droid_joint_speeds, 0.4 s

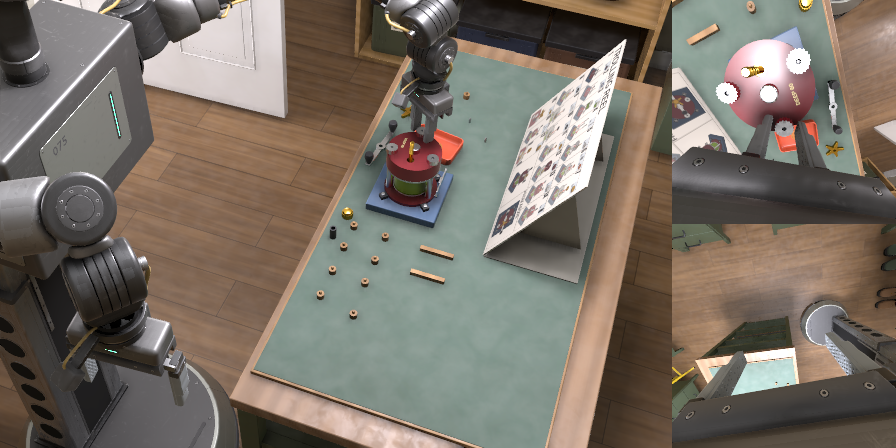R joints 158 37 -141 107 -78 46 -135, 441 -371 458, 0 0 -100, -99 -10 0, 110. L joints 105 52 -120 77 -74 13 -10, 551 505 161, 0 0 -100, -82 57 0, 32. Torso joints 845. Base. Camera 868 -813 1418, -23 61 -76, 93 37 2

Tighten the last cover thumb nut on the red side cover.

[0.00, 0.00, 0.00, 0.01, 0.00, -0.01, 0.01, 0.00, -0.01, 0.01, 0.02, 0.01, 0.00, -0.02, 2.22, 0.71, 0.003, 0.000, 0.000, 0.000]
